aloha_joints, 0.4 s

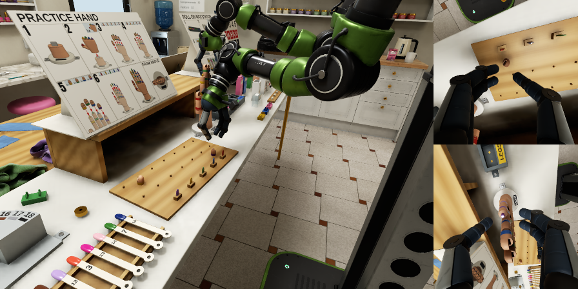R joints -10 10 103 -12 -75 -164, 578 -159 218, -1 -1 -100, -99 13 1, 45, tips 0 -31 146, 12 31 147, -12 31 147. L joints -34 7 85 -39 -97 -83, 463 49 85, 0 0 -100, 41 91 0, 24, tips 0 21 145, 12 -20 146, -12 -20 146. Torso joints 814. Base. Camera 171 727 433, 34 -82 -46, -92 -40 4
[-0.589, 0.117, 1.480, -0.689, -1.698, -1.455, 0.19, 0.000, 0.021, 0.145, 0.012, -0.020, 0.146, -0.012, -0.020, 0.146, -0.169, 0.178, 1.794, -0.201, -1.305, -2.864, 0.36, 0.000, -0.031, 0.146, 0.012, 0.031, 0.147, -0.012, 0.031, 0.147, 0.814, 0.000, 0.000, 0.000]

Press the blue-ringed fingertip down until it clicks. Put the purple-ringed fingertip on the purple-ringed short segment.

[-0.587, 0.114, 1.418, -0.684, -1.658, -1.405, 0.19, 0.000, 0.021, 0.145, 0.012, -0.020, 0.146, -0.012, -0.020, 0.146, -0.167, 0.177, 1.795, -0.199, -1.305, -2.866, 0.36, 0.000, -0.031, 0.146, 0.012, 0.030, 0.147, -0.012, 0.030, 0.147, 0.814, 0.000, 0.000, 0.000]
